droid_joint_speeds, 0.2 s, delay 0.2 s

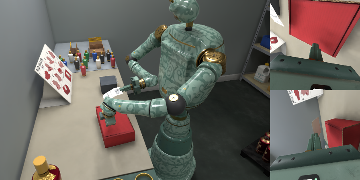R joints 43 32 -99 127 3 -132 53, 391 -118 174, 98 -11 -16, -16 3 -99, 0. L joints 75 25 -85 65 125 -77 49, 546 81 136, -4 -50 -86, 6 86 -50, 0. Torso joints 465. Base. Camera 731 879 875, -33 -76 -56, -92 39 1

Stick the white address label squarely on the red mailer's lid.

[0.10, -0.64, 0.08, -0.62, 0.12, 0.10, -0.11, 1.00, 0.00, 0.00, 0.00, 0.00, 0.00, 0.00, 0.00, 1.00, 0.001, 0.000, 0.000, 0.00]
